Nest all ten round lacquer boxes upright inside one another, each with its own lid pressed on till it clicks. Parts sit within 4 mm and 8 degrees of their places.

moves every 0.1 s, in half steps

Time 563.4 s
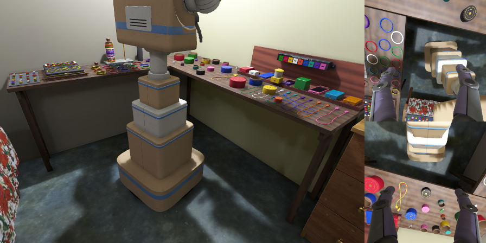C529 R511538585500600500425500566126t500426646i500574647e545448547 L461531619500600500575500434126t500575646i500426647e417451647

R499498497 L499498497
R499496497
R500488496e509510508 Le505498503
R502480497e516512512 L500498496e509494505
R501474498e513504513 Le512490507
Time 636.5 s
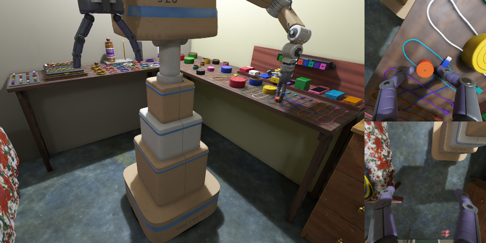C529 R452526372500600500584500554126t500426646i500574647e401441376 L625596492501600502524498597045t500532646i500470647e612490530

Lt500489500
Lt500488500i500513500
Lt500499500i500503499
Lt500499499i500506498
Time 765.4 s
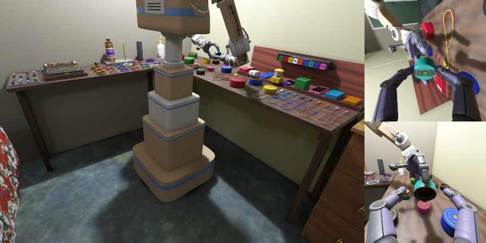C529 R560567615467500594594496533084t500449646i500550647e564534504 L559566618560531426491594532043t500530646i500470647e467511666

hold
hold
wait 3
R499498497
R502500489
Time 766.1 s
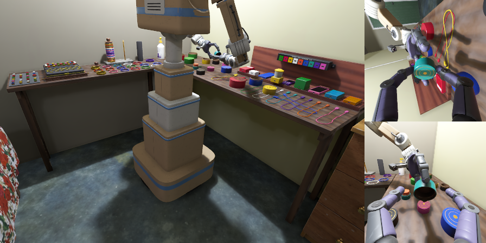C529 R561567615467500594594496533089t500447646i500553646e564534504 L559566618560531426491594532043t500530646i500470647e467511666

R508502479
R516504463
R520506451 L498496499
R525504447495494492500 L494494506
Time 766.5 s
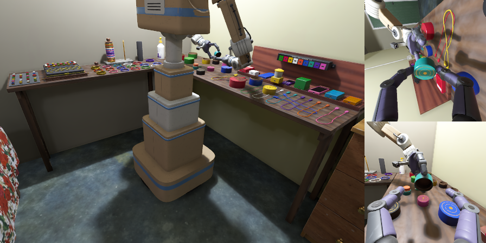C529 R565569607466501594594496534089t500447646i500553646e566534499 L559566619560531426491594532043t500530646i500470647e467511666

R525500452488488486500 L487492513
R525494459484486481500 L474492519506500501500e480480521
R525490463483484478500 L461492526513498506500
R525488463484484476500e551458482 L453494523522498511500
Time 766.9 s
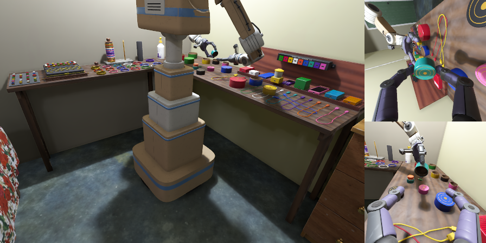C529 R570568598458518589589486544089t500447646i500553646e574528492 L553565624560538429488591539043t500530646i500470647e462507670

R525488463484484476500e550454483 L451496519528498512500
R525488463481484477500 L450498514529498513500
R522488467481484477500 L449500511528498515500
R525486466483482478500 L451500512529498513500
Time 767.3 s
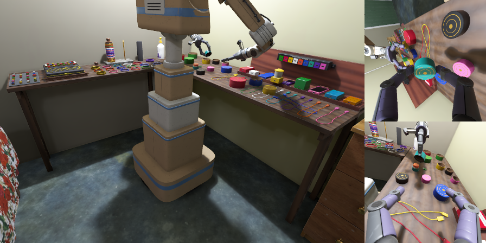C529 R576567590453537580579478557089t500447646i500553646e584519488 L542565627556559441478579557043t500530646i500470647e453499676

R525486466483484478500 L451502512528498512500
R524486468483484478500 L451502512527498514500
R522486467483484478500 L451502512528498515500
R522484467481484477500 L452504513529496513500
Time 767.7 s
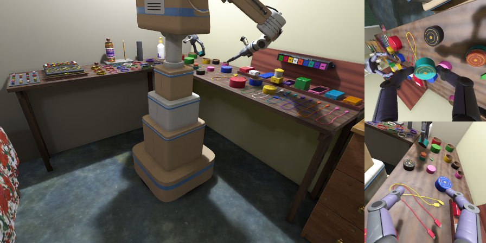C529 R582565582452555568568474569089t500447646i500553646e591510487 L531567631550575457469562572043t500530646i500470647e448494678

R521484466481484477500 L450504514529496513500
R521484466483484478500 L444508515529498513500
R521482466481484477500 L440512518529498513500
R516480465481482477500 L439514519527498514500
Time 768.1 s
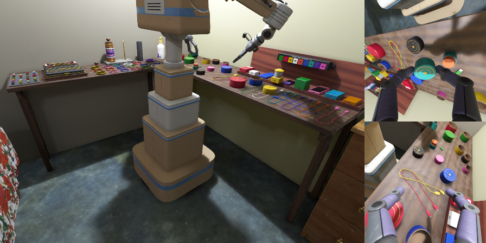C529 R587562575456572554554473580089t500447646i500553646e596501488 L519570635543587476462542583043t500530646i500470647e444490680

R515476464483484478500 L440516522527496514500
R517468457481484477500e521448501 L440520522529496513500
R518462448481484477500e522436495 L441520520529498513500
R514454443483484478500e520432491 L441518520527498514500
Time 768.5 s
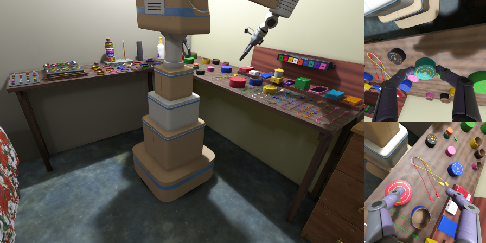C529 R591556564464585539539476589089t500447646i500553646e600491487 L505575641535594496457519588043t500530646i500470647e443490680

R510450441483484478500e514432488 L444516520525496513500
R508446441480484479500e510434492 L453514516522498511500
R505444442480484479500e509430496 L462512512518498509500
R504444444481484477500e502428492 L473508509513498506500
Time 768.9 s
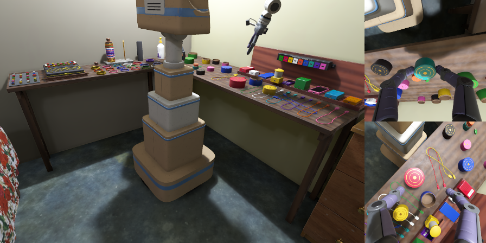C529 R594545551476594523525483595089t500447646i500553646e602475483 L496578644528595511455503589043t500530646i500470647e446492679

R504446444483484478500e500434493 L482504506509500505500
R503446445482484480500e498436496 L489502503e512494500
R502450447482484480500e495430497 L496500500
R501456452483486482500e491432499
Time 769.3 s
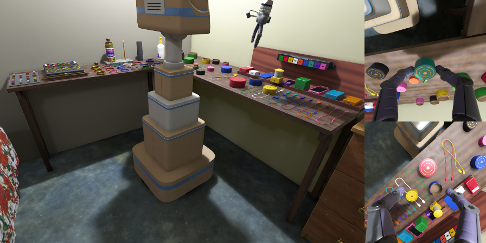C529 R595534538490599509511492599089t500447646i500553646e601461480 L494579645526596513455500589043t500530646i500470647e448492679

R501458461486488484500e489438498
R500468469488492488500e491454499
R501476475491494492500e492464502
R500482481494494494500e492472502
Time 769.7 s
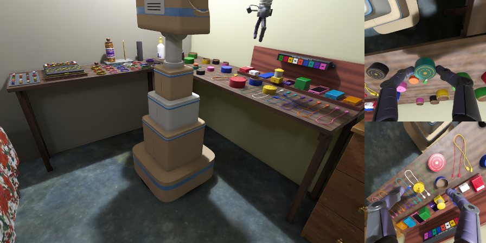C529 R596528532498600502505498600089t500447646i500553646e599450479 L494579645526596513455500589043t500530646i500470647e448492679

R498486487496496495500e495480501
hold
R498496499
hold
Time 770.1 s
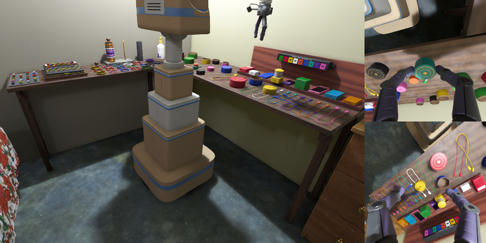C529 R596527531500600500504500600089t500447646i500553646e598447479 L494579645526596513455500589043t500530646i500470647e448492679

hold
hold
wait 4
B500501496
B500504485
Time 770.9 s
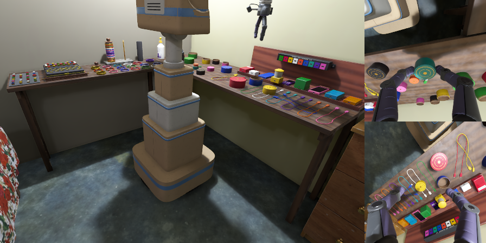C529 R596527530500600500505500600089t500447646i500553646e597447479 L495579645526596513456500590043t500530646i500470647e448492679

R496498500 B501508470
B501512455
B500515444
B500517436
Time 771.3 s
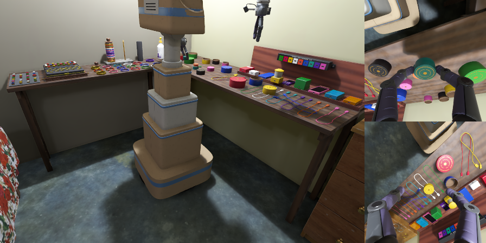C529 R588527518500600500519500598089t500447646i500553646e585447469 L505579647528596509469500595043t500530646i500470647e462492687

B501518432
B501518432
R500498500 B501517435
B501514445
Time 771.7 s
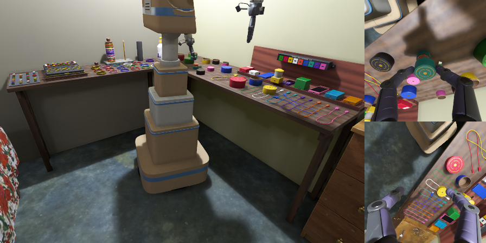C529 R576527505500600500539500592089t500447646i500553646e562447457 L520579648529596503489500599043t500530646i500470647e486492695

B500512455
B500508471
B500504486
hold
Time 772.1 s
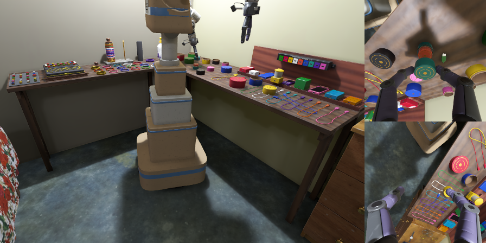C529 R570527500500600500545500589089t500447646i500553646e550447452 L526579647529596501497500600043t500530646i500470647e498492697

hold
hold
hold
hold
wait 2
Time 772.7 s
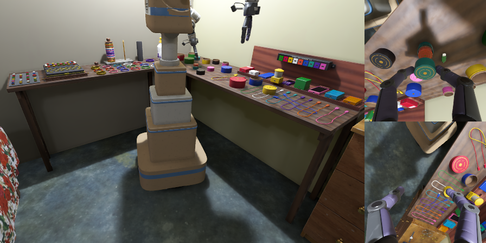C529 R570527500500600500545500589089t500447646i500553646e550447453 L525579647529596501496500600043t500530646i500470647e498492697

L495510501
L492522502
L491528504
L492526502
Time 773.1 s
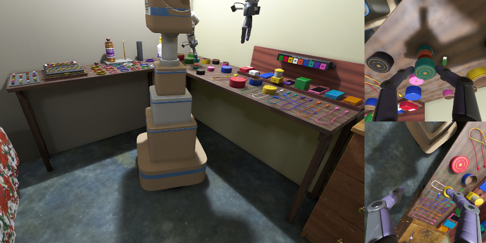C529 R570527500500600500545500589089t500447646i500553646e550447453 L524583647529596501496500600043t500530646i500470647e495494697

L495520501
L496516500
L498516499
L498518499
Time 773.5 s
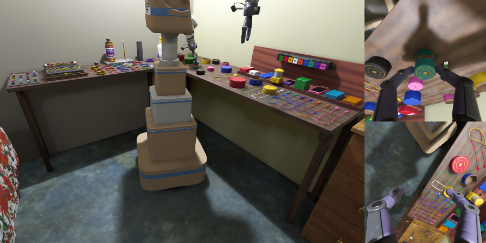C529 R570527500500600500545500589089t500447646i500553646e550447453 L524588647529596501496500600043t500530646i500470647e492497698

L498512499
L498506499
L498504499
L497504501
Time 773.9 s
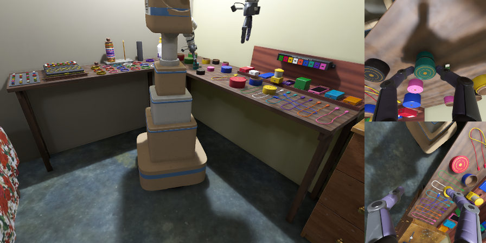C529 R570527500500600500545500589089t500447646i500553646e550447453 L524590647529596501496500600043t500530646i500470647e491498697

hold
hold
hold
L498502499t500489498i500516496
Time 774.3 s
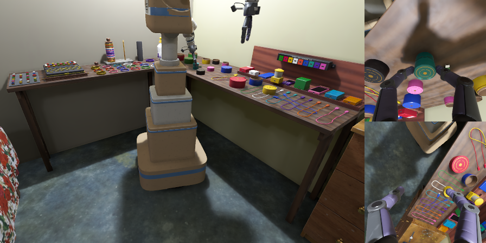C529 R570527500500600500545500589089t500447646i500553646e550447453 L524591647529596501496500600043t500529646i500470647e491498697

L498506499t500478493i500531488
L498508499t500468487i500544478
L497512501
L497514501t500468487
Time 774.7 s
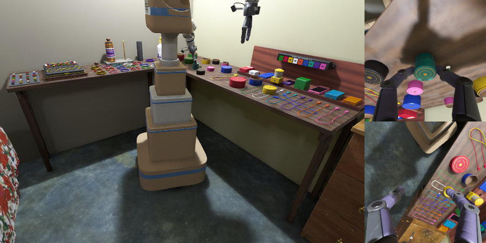C529 R570527500500600500545500589089t500447646i500553646e550447453 L524592647530595501496500600039t500528645i500472645e490499697

L497514501500500500500t500469487i500543480
L497514501
hold
hold
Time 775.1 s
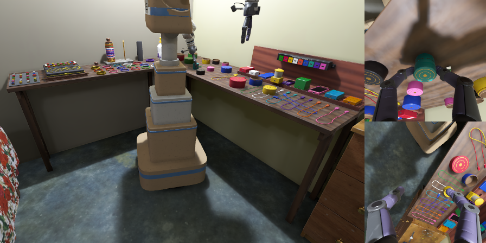C529 R570527500500600500545500589089t500447646i500553646e550447453 L524593647530595501496500600039t500528645i500472645e490500697

hold
L496498500t500474491i500536486
L497484501t500481494i500528491
L503464502t500486496i500521494
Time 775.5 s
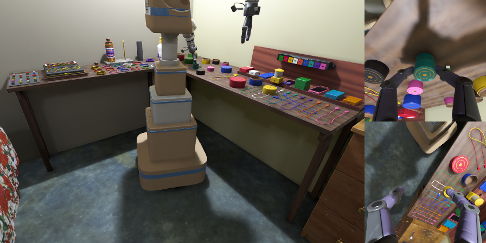C529 R570527500500600500545500589089t500447646i500553646e550447453 L524590647530596501497500600040t500528645i500471646e490499697

L512448507t500490498i500516496
L535452519t500497500i500506499
L561464530
L579476539e526466499
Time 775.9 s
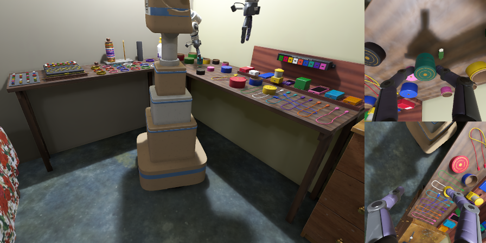C529 R570527500500600500545500589089t500447646i500553646e550447453 L534582652530595501496500600042t500530646i500471646e494493699

L589482542
L589486542
L589486542
L588488544
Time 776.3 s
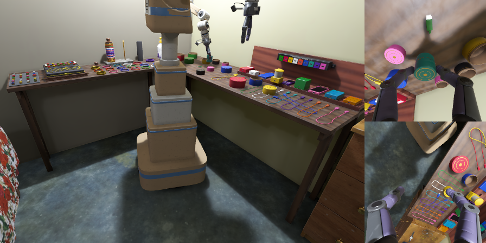C529 R570527500500600500545500589089t500447646i500553646e550447453 L554579662529596501497500600042t500530646i500471646e499488697

L591488543
L591488543
L589486542
L585488542e552490464
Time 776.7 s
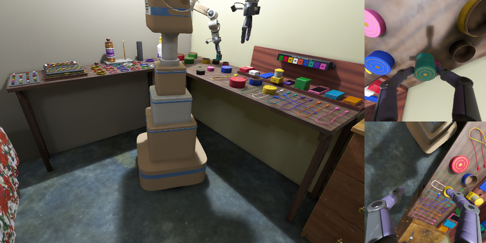C529 R570527500500600500545500589089t500447646i500553646e550447453 L575577671529596501497500600042t500530646i500471646e508487692

L578492538
L566496533
L550500526
L532504517
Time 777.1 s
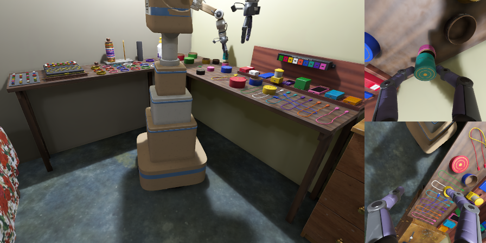C529 R570527500500600500545500589089t500447646i500553646e550447452 L589578678529596501497500600042t500530646i500471646e518486684

L515506509
L504504505
hold
hold
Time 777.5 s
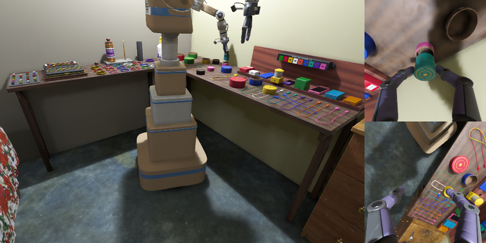C529 R570527500500600500545500589089t500447646i500553646e550447452 L590579679530596501497500600042t500530646i500471646e520487681

hold
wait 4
L497504501
L496512500
L496516500
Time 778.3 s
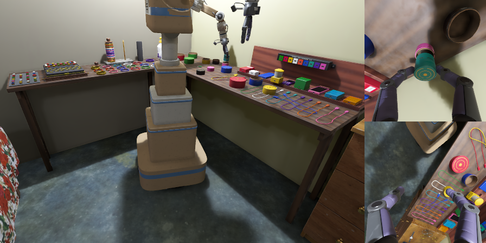C529 R570527500500600500545500589089t500447646i500553646e550447452 L590581679530596501496500600042t500530646i500471646e520488680

L497514501
L497512498
L497514498
L497516498
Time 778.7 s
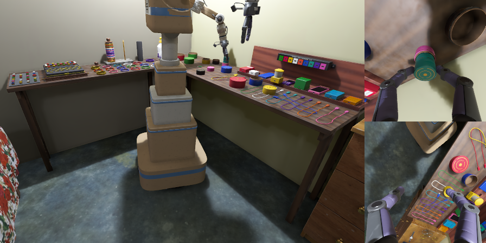C529 R570527500500600500545500589089t500447646i500553646e550447452 L590585679529596501497500600042t500530646i500471646e521491679

L497516501
L497518501499500497500
L496518500
L497512498
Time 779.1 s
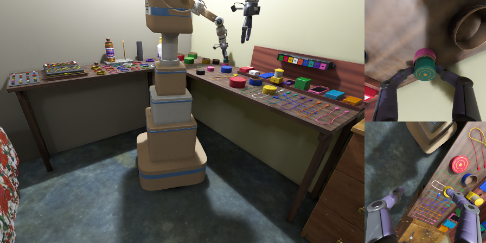C529 R570527500500600500545500589089t500447646i500553646e550447452 L590590679531595501497500600042t500530646i500471646e521494677

L497510498
hold
L497498501
hold
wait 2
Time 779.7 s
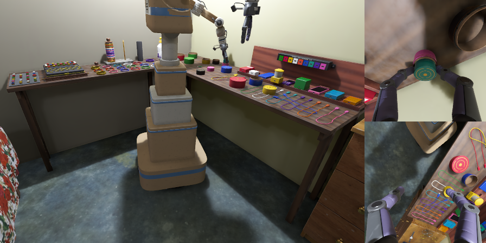C529 R570527500500600500545500589089t500447646i500553646e550447452 L590591679531595501496500600042t500530646i500471646e521495676

hold
L496496500
L494496499
hold
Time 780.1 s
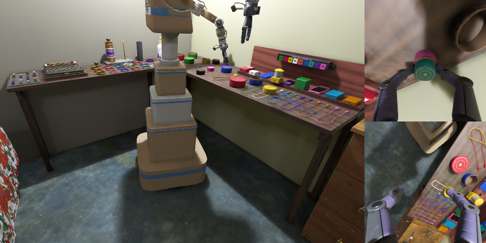C529 R570527500500600500545500589089t500447646i500553646e550447452 L590591679531595501497500600042t500530646i500471646e521495676

hold
Lt500496499i500505499
L498498499500498500500t500499500i500502500
Lt500501500i500499500
Lt500503500i500497500
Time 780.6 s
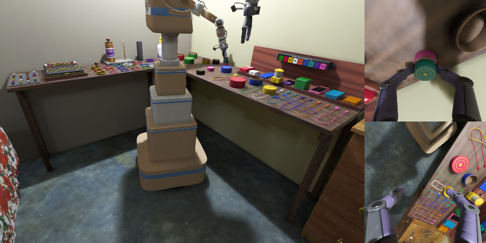C529 R570527500500600500545500589089t500447646i500553646e550447452 L590591679530595501496500600045t500531646i500470647e521495676

L496494500t500505500i500495500
L496488500t500513500i500488500
L496478500t500510500i500491500
L494470499500502500500t500506500
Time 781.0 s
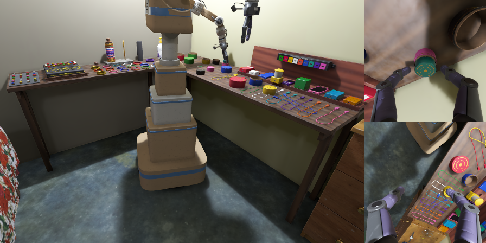C529 R570527500500600500545500589089t500447646i500553646e550447452 L590588679531595501496500600065t500542646i500460647e521493677

L487458490499502502500
L475452476
L455464454500500504500
L441478436500500504500
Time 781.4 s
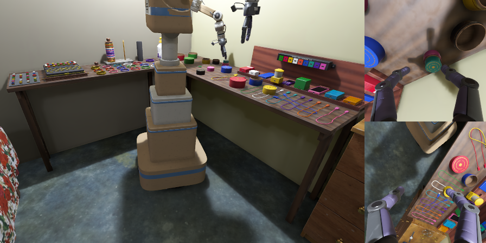C529 R570527500500600500545500589089t500447646i500553646e550447452 L583580671529596501496500600067t500542646i500459646e516489684

L433494429500500504500e489494514
L431504425499500506500e495502504
L430510422500500507500
L431512425499500506500
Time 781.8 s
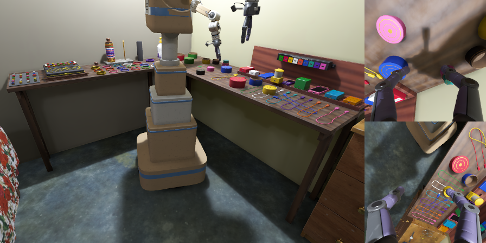C529 R570527500500600500545500589089t500447646i500553646e550447452 L568582655525597501496500600067t500542646i500459646e514489687

L434512427499500506500
L438512432
L449512446500500504500
L459514456500502504500
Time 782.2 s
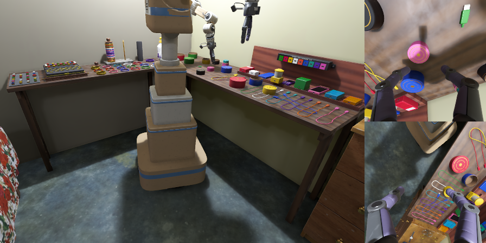C529 R570527500500600500545500589089t500447646i500553646e550447453 L556585641522598501496500600067t500542646i500459646e515494684

L473514472
L483512485499500502500
L491506495
hold
